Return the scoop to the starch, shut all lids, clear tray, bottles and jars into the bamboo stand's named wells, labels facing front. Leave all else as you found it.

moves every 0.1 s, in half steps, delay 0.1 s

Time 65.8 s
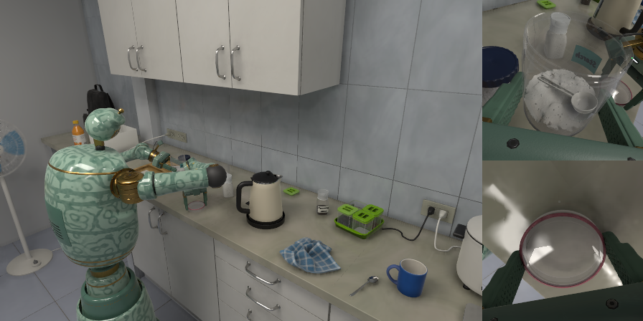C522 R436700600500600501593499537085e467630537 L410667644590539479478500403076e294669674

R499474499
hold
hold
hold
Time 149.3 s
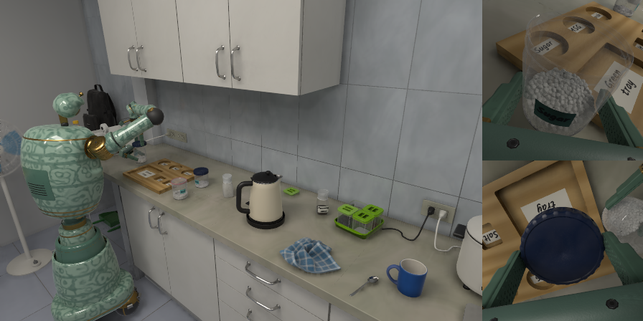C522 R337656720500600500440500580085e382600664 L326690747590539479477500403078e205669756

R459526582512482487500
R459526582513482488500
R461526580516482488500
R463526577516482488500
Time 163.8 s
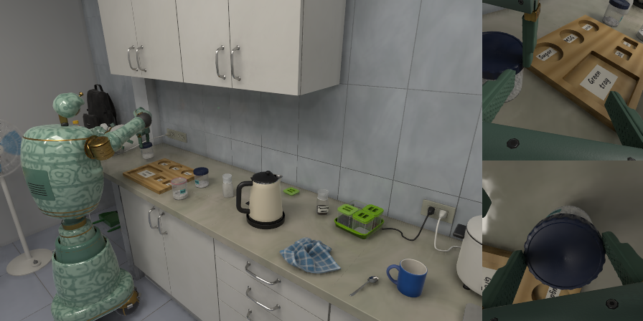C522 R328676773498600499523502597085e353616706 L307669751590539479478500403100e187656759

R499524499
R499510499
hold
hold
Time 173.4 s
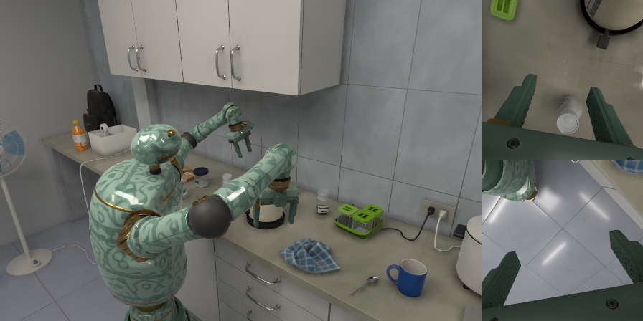C522 R518637455492600505598506520100e476594398 L501641614525597500428519433056e430627635

B516481481
B514484484
B512486486
B509489489
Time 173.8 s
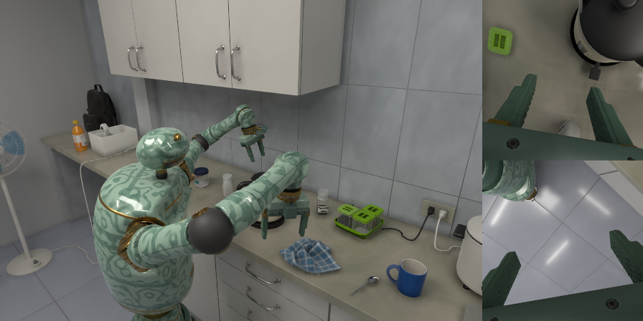C522 R523637439493600505599506514100e478594383 L516641599525597499424519438056e447627623

B507492491
B505494494
hold
hold
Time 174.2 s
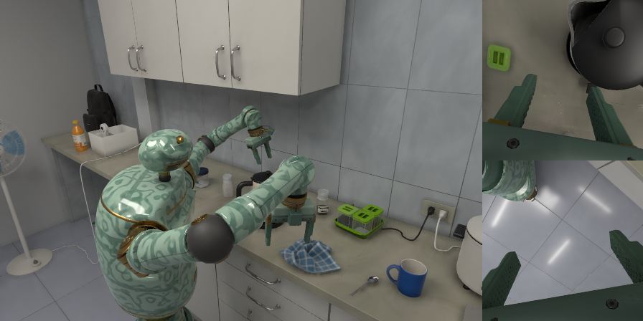C522 R524637433493600505599506512100e478594379 L521641593525597498423519439056e452627620

hold
hold
hold
L523522523
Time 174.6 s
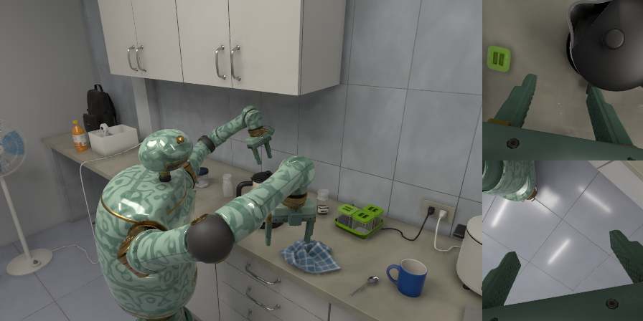C522 R524637433493600505599506512100e478594379 L521641593525597498423519439056e452627620

L544548547
L553560558
L553558558
L553556555
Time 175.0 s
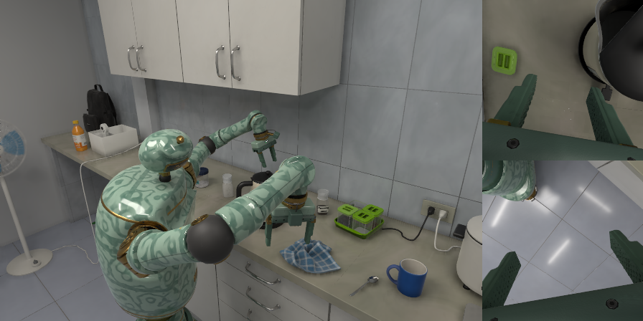C522 R524637433493600505599506512100e478594379 L529651602525597498423518439056e453629619

L553558555
L554558556
L556558558
L554560556
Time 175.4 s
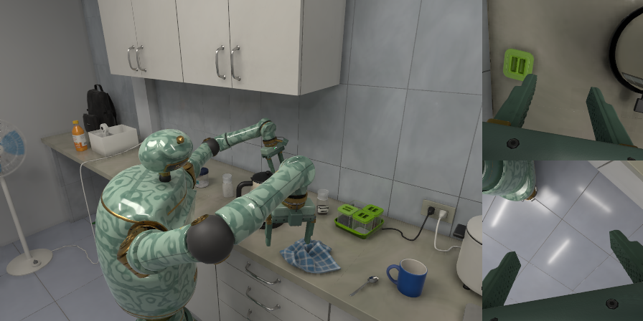C522 R524637433493600505599506512100e478594379 L539661612525597498423518439056e457630618

L554560556
L554558556
L550554552501498499500
L532534534
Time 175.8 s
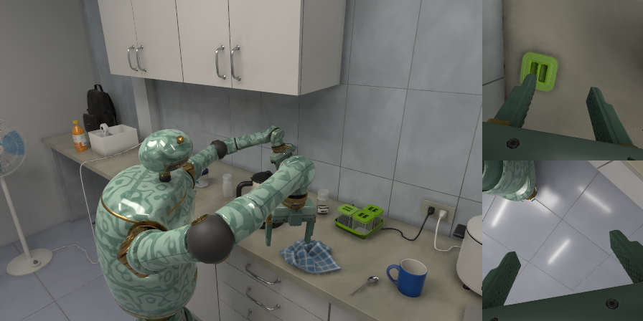C522 R524637433493600505599506512100e478594379 L551674624525597497423518439056e467633615

L511512512
hold
hold
L506528514501500499474
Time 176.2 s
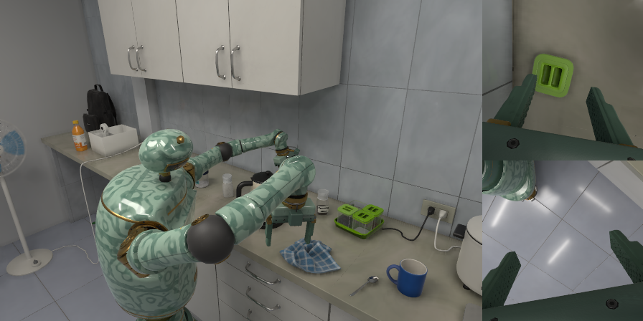C522 R524637433493600505599506512100e478594379 L555679629525597498423519439056e471634612

L513558525501500499460
L513572528500500500461
L513566525
L509556516
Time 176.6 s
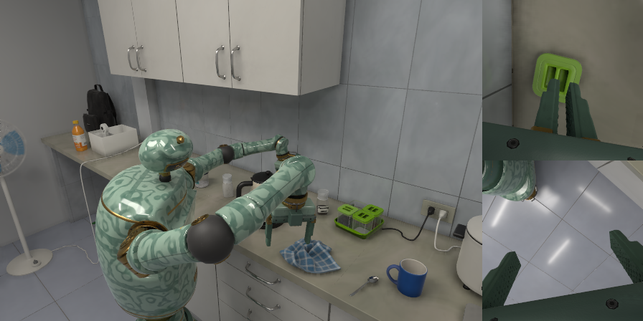C522 R524637433493600505599506512100e478594379 L557690634525597498423519439009e476639609

L508546509
L503526505
hold
hold
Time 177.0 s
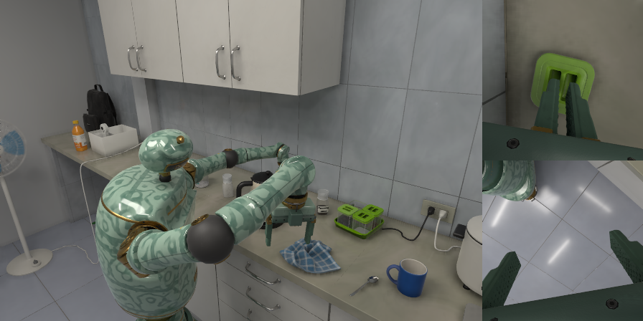C522 R524637433493600505599506512100e478594379 L559698635525597498423519439009e478641607

hold
L501512501
L504524501
L504526501499500499500
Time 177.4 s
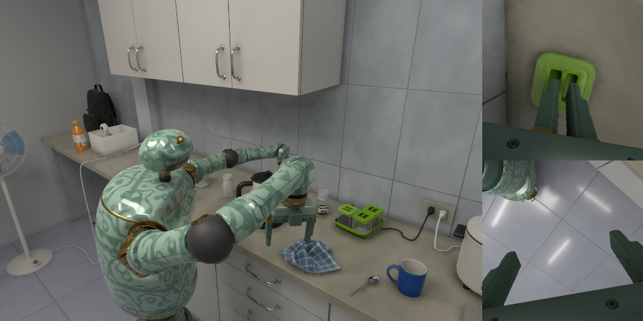C522 R524637433493600505599506512100e478594379 L559699636526597498423519439009e479642607

L503518503
L501510501
L500502500
hold
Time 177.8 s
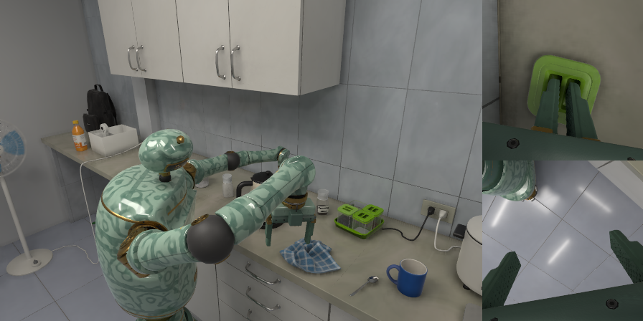C522 R524637433493600505599506512100e478594379 L560703636526597498423519439009e481644605

L497498500500500500490
hold
L500498500
hold
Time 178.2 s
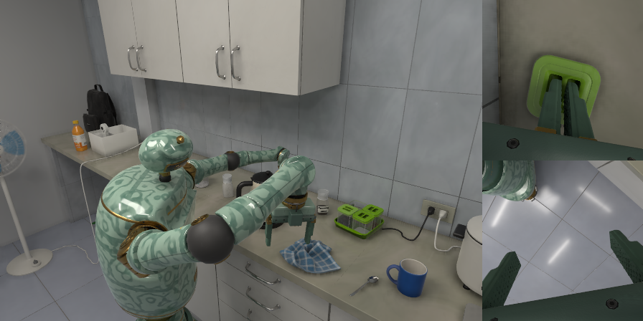C522 R524637433493600505599506512100e478594379 L559703636526597498423519439005e481644606

L500498500
L497482497
L494462495
L491452495
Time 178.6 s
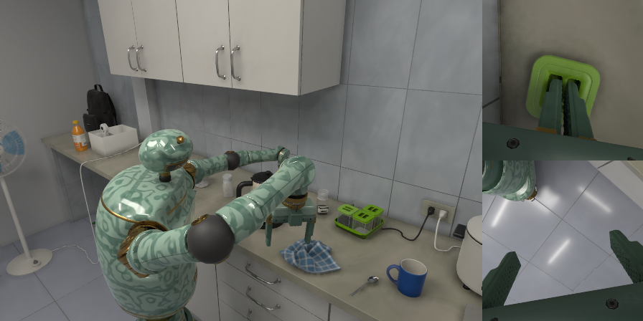C522 R524637433493600505599506512100e478594379 L559702636526597498423519439005e480643606

L491454495
L494472497
hold
hold
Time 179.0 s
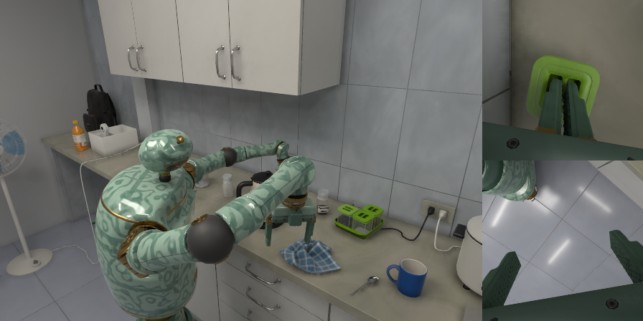C522 R524637433493600505599506512100e478594379 L558694635526597498423519439005e477639609

hold
L499454499
L499410499
L499390499
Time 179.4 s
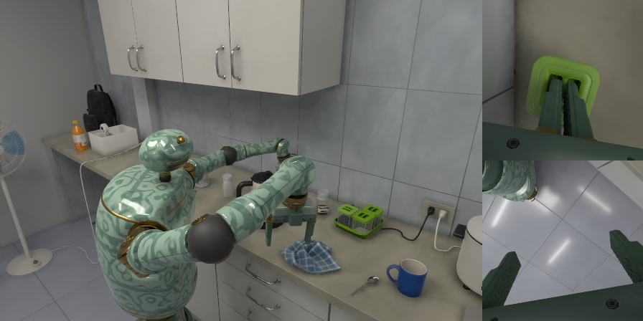C522 R524637433493600505599506512100e478594379 L558685635526596498423519439005e477636609

L499394499
L499394499
L499394499
L499392499
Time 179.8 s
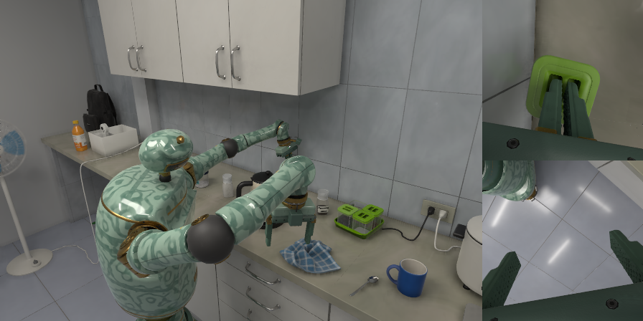C522 R524637433493600505599506512100e478594379 L558662635526596497423519439005e480625606

L499400499
L499438499
hold
hold
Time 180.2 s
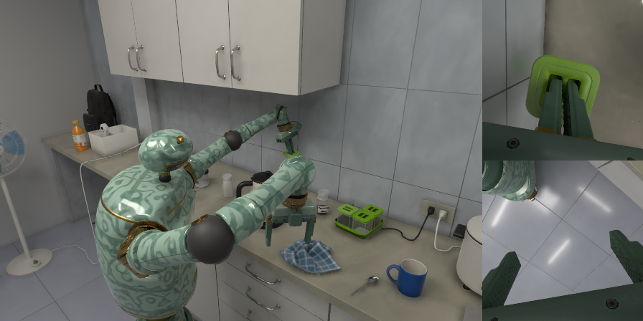C522 R524637433493600505599506512100e478594379 L558648634526597498423519439005e484617601

hold
hold
hold
hold
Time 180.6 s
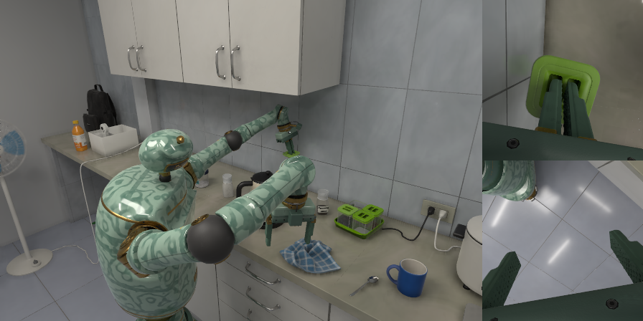C522 R524637433493600505599506512100e478594379 L558649635526597498423519439005e484617601

L499498501 B502498501
B504496501
B506494502
B508492503
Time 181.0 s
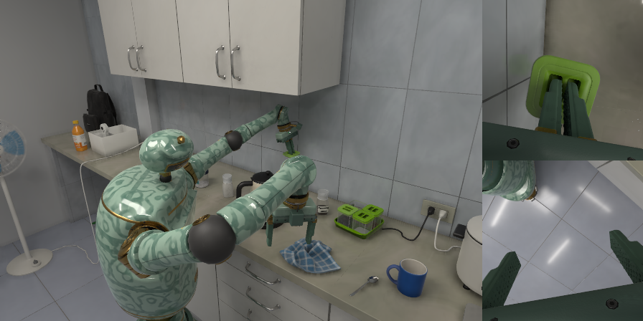C522 R525637432493600505599506512100e480594378 L559648634526597498424519438005e485617600

B510489504
B512487504
B514486505
B516485505
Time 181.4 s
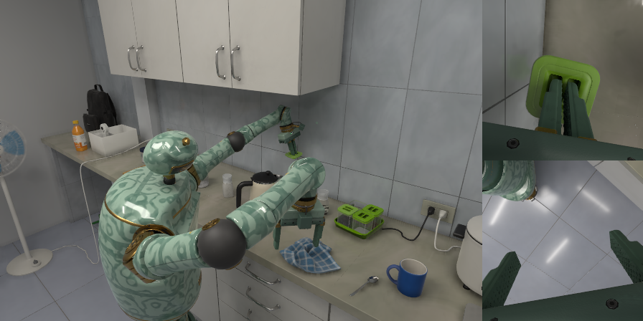C522 R530637429493600505599506513100e484594375 L561648631526597498424519438005e487617597

L500500500 B518483506
B519481506
B520479507
B522478507
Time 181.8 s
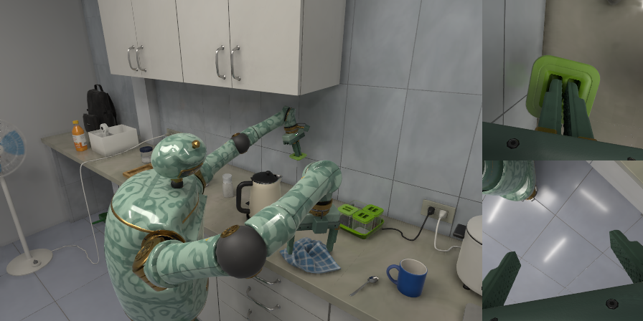C522 R538637423493600505599506515100e493594368 L566649626526597498425519436005e492617590

B523477508
B524477508
B525476509
B525475509
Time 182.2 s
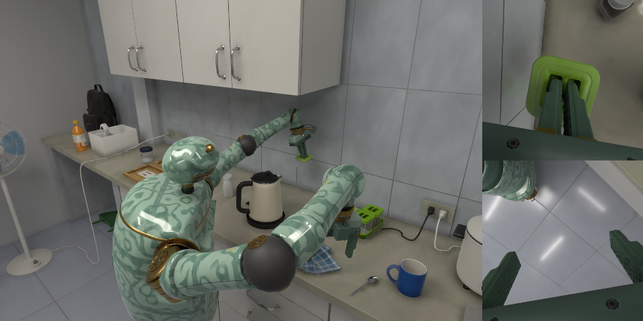C522 R549637416493600505598506517100e505594360 L572649619526597499427519434005e499617582

B526473509
B526473509
B527473509
B527474509
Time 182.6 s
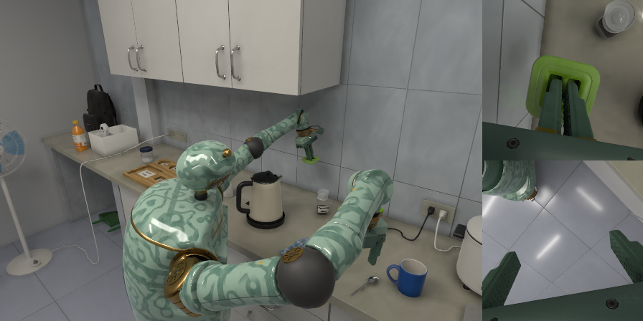C522 R563637406493600505598506520100e522594349 L580648610526597500429519432005e509617570

B526474509
B526474509
B526474509
B525475508
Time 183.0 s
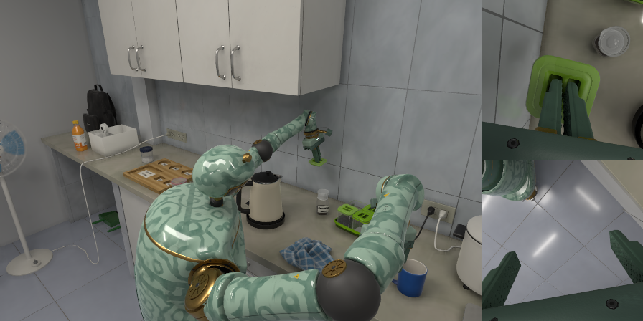C522 R574637400492600505597506522100e533594342 L586648604526597500431519431005e515617564

B524476508
B523477508
B522478508
B521479507
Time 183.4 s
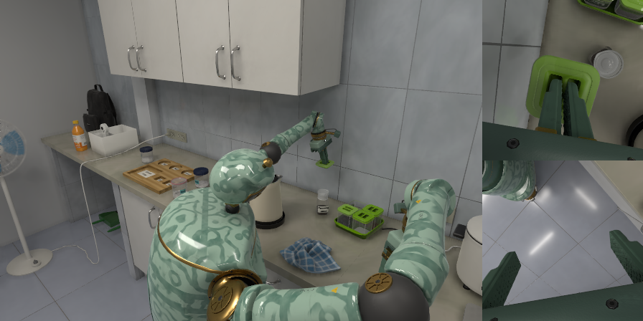C522 R586637393492600504597506525100e546594335 L593649598526597501432519429005e523617556

B519481506
B517483506
B516484506
B515485505
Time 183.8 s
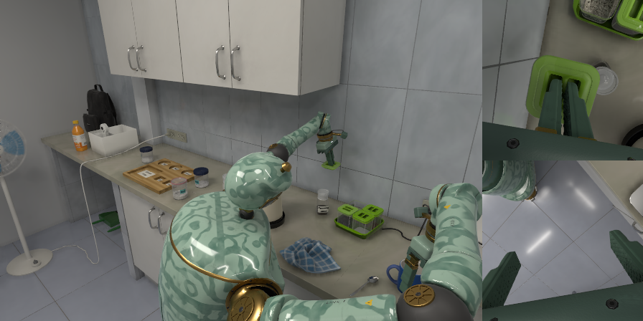C522 R595637388492600504596506527100e557594329 L598649593526597502434519428005e530617549

B513487504
B510490503
B508492503
B506494502
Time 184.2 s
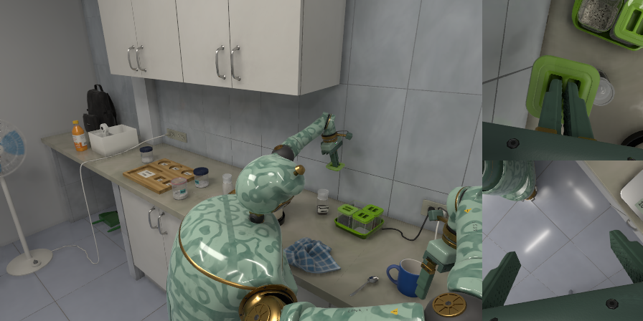C522 R601637385492600504596506528100e564594325 L602649590526597502434519427005e534617545

B504496502
B502498501
hold
hold
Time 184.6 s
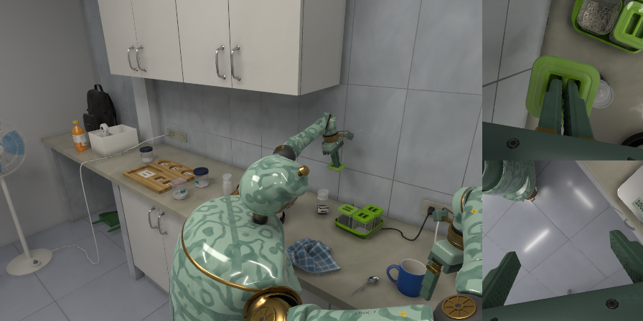C522 R603637384492600504596506528100e567594324 L603649589526597502435519427005e536617543

hold
hold
L501506499497484500500
L503512497497468500500
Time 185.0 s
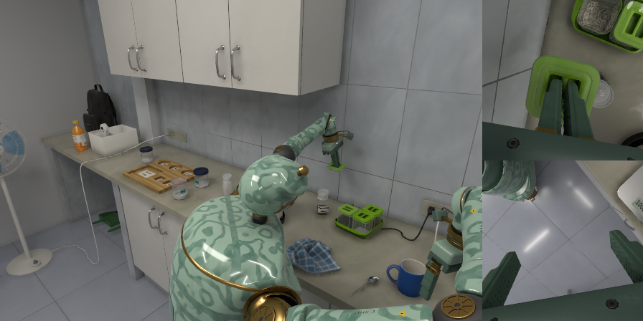C522 R603637384492600504596506528100e567594324 L603649589526597502436519426005e536617543

L505514497497462500500
L505514497494462500500
L507514495494462500500
L505514494496462502500
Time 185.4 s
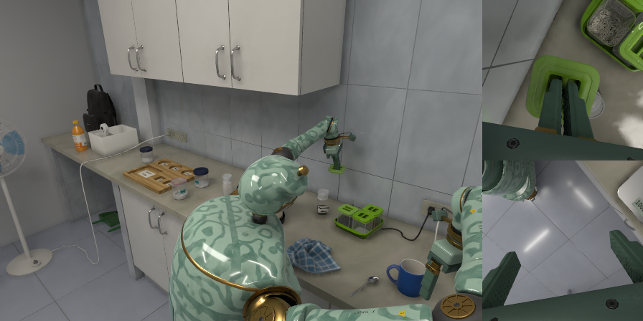C522 R603637385492600504596506528100e567594324 L604652588525597506459516410005e534619545

L504516496497462500500
L504516498496462499500
L505516497494462500500
L505514494494462500500
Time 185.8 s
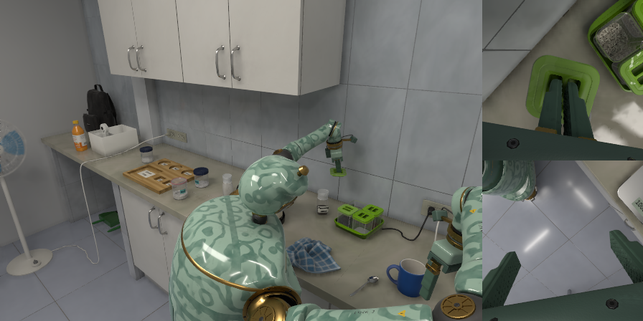C522 R603637385492600504596506528100e567594324 L605656588522597510485514402005e534622545

L505514494497462500500
L503514497497464500500
L504514496496464502500
L504514496494462500500
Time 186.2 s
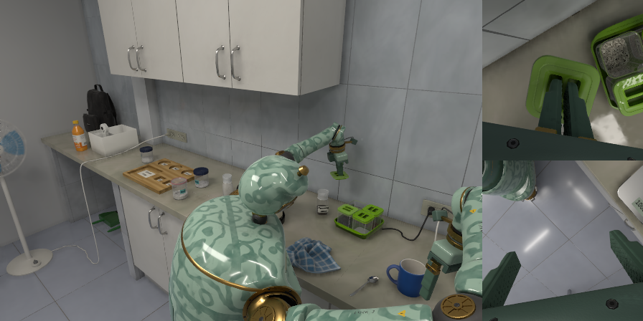C522 R603637385492600504596506528100e567594324 L607659587518597513516510402005e536623544

L505516494496462502500
L504516496496462502500
L504514496496462502500
L505514494496462499500
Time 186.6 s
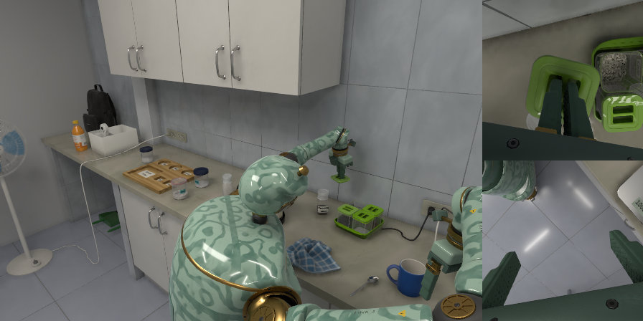C522 R603637385492600504596506528100e567594324 L608663586513598515543508410005e540624542

L504516496497462500500
L504514496497466500500
L503508497497478500500
hold
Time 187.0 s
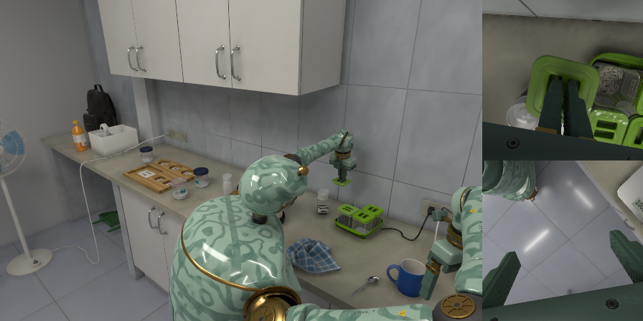C522 R603637385492600504596506528100e567594324 L609666585510598515563506423005e543625540

L499498499
hold
hold
L521512468
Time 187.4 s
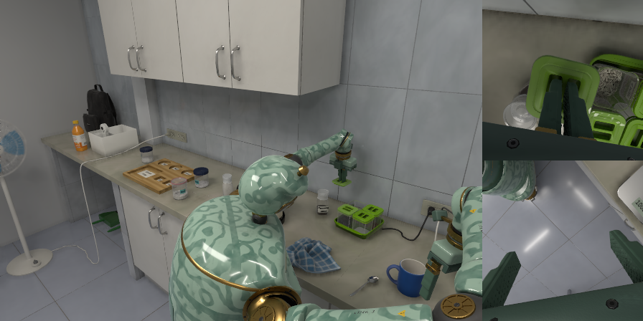C522 R603637385492600504596506528100e567594324 L609666585510598515564506423005e543625540

L542528438
L554536425503500500500
L551538428
L535548446
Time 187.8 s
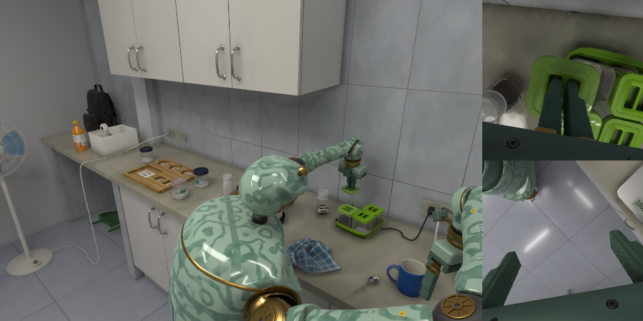C522 R603637384492600504596506528100e567594324 L619673571510598517564507423005e547629537

L520554469
L509536487
L501512496
hold
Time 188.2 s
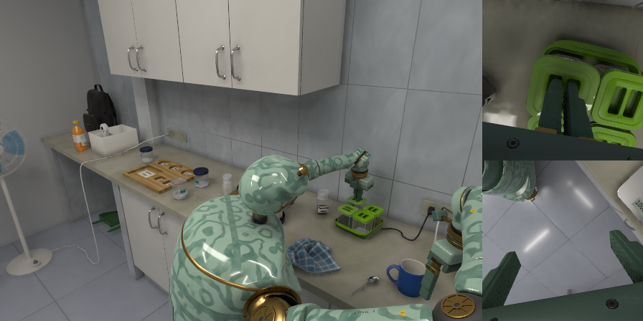C522 R603637385492600504596506528100e567594324 L622681567510598516564506423005e548634537

L497498500500498500500
hold
hold
L501506499
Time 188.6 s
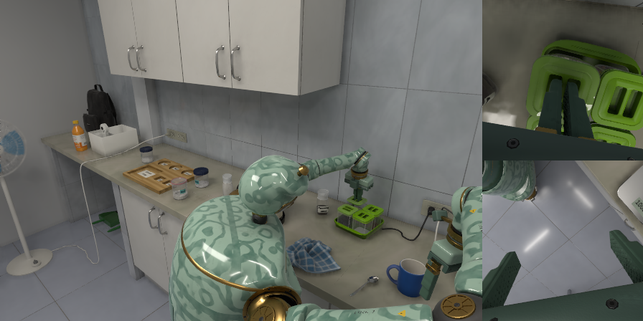C522 R603637385492600504596506528100e567594324 L622681567510598516564506424005e548634536

L503514497
L501516499
L499512499
L496504499
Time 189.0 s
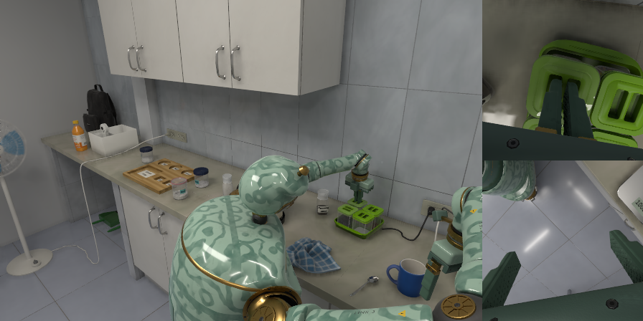C522 R603637385492600504596506528100e567594324 L622684566510598517564507424005e548635536

L496500496
L500500497
L505500497
L506500503
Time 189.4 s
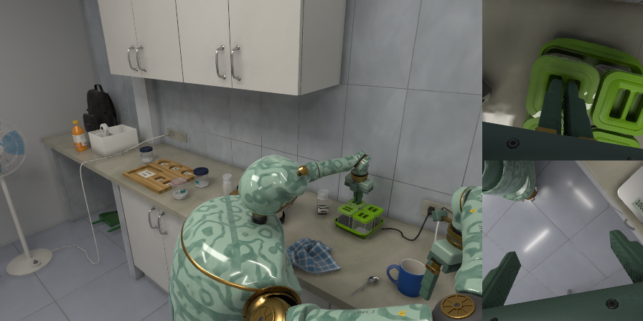C522 R603637385492600504596506528100e567594324 L622684566509598516564507424005e548635536

L502498507
L496498507
L492498503
L493500496
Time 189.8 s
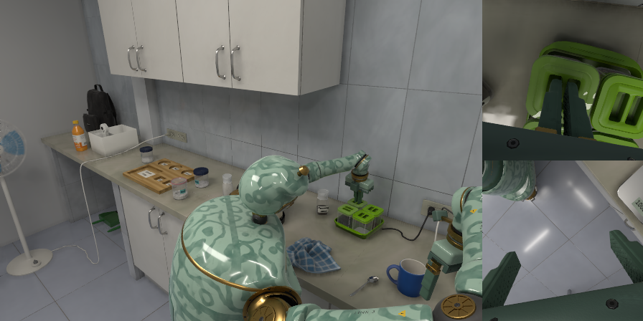C522 R603637385492600504596506528100e567594324 L622684567510598516564506424005e549635536

L497500495
L501500496
L503500497
L503500500
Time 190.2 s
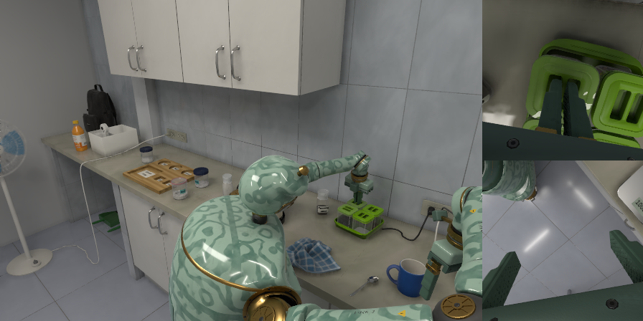C522 R603637385492600504596506528100e567594324 L622684566510598516564506424005e548635537

L500500503
L497500503
hold
L497500500
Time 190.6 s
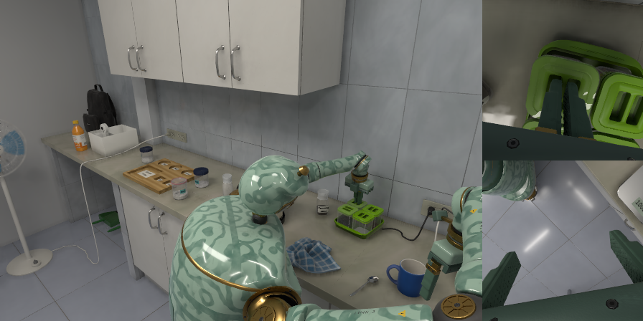C522 R603637385492600504596506528100e567594324 L622684566510598516564506424005e548635536

L499502499
L499506499
L499512499
L499522499
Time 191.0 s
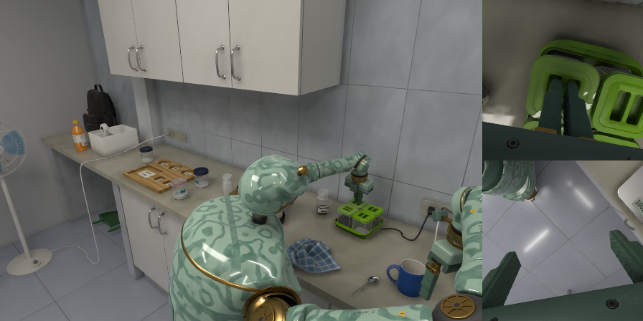C522 R603637384492600504596506528100e567594324 L622685566510598517564506424005e548636536

L499528501
L499528501
hold
L499528501
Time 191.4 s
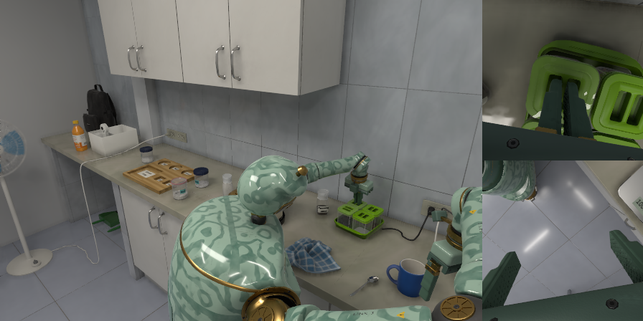C522 R602637384492600504596506528100e567594324 L622685566511598517564506424005e548636536

hold
R503498503500506500494 L499526501
R502498504496540502500 L499514501
R502500504492578503494 L499500501497500503510
R502500504492596503500 L497498500499500501506
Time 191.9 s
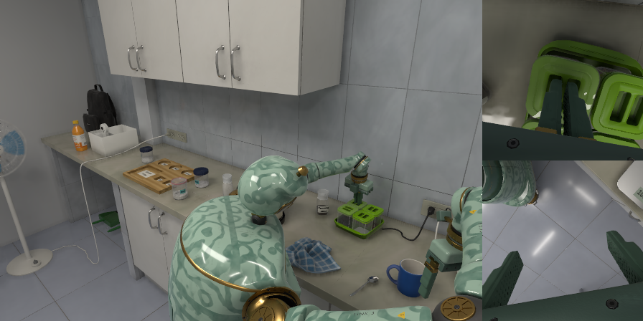C522 R603637384492600504600508500088e567594324 L622685566510598517564506424012e548636537

R500498500492598503494 L499492499
R497498497492598503500 L497466497
R499498499492598503494 L500438492
R500500500492600503500 L495432469499506499500
